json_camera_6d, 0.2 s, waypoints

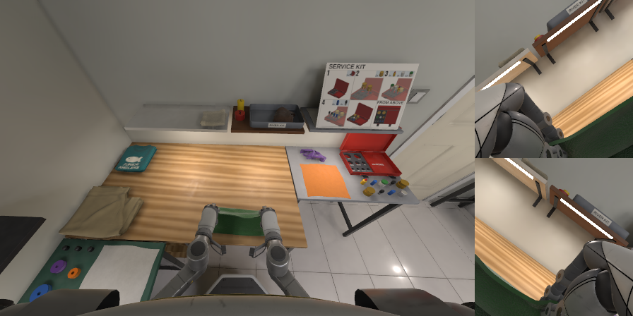R 121 271 764, -1 13 99, -1 -99 13, 0, tips 17 42 134, 25 53 135, 8 55 137, -11 51 132. L -102 261 773, 5 13 99, -8 99 -13, 0, tips 17 -42 135, 25 -52 135, 6 -53 136, -11 -51 131. Base. Head 0 48. Camera 848, 0 -67 -74
{"right": {"position": [0.121, 0.271, 0.764], "rotation": [-1.000, 0.006, -0.007, -0.006, -0.991, 0.133], "gripper": 0.000, "thumb": [0.017, 0.042, 0.134], "index": [0.025, 0.053, 0.135], "middle": [0.008, 0.055, 0.137], "ring": [-0.011, 0.051, 0.132]}, "left": {"position": [-0.102, 0.261, 0.773], "rotation": [0.995, 0.074, -0.063, -0.081, 0.988, -0.128], "gripper": 0.000, "thumb": [0.017, -0.042, 0.135], "index": [0.025, -0.052, 0.135], "middle": [0.006, -0.053, 0.136], "ring": [-0.011, -0.051, 0.131]}, "base": [0.000, 0.000, 0.000], "head": [-0.002, 0.839]}

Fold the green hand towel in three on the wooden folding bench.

{"right": {"position": [0.121, 0.283, 0.766], "rotation": [-1.000, 0.006, -0.007, -0.006, -0.993, 0.120], "gripper": 0.000, "thumb": [0.024, 0.087, 0.109], "index": [0.018, 0.028, 0.122], "middle": [0.005, 0.038, 0.128], "ring": [-0.011, 0.052, 0.132]}, "left": {"position": [-0.103, 0.273, 0.775], "rotation": [0.995, 0.074, -0.062, -0.081, 0.990, -0.115], "gripper": 0.000, "thumb": [0.024, -0.086, 0.109], "index": [0.018, -0.028, 0.122], "middle": [0.005, -0.038, 0.128], "ring": [-0.011, -0.051, 0.131]}, "base": [0.000, 0.000, 0.000], "head": [-0.001, 0.839]}
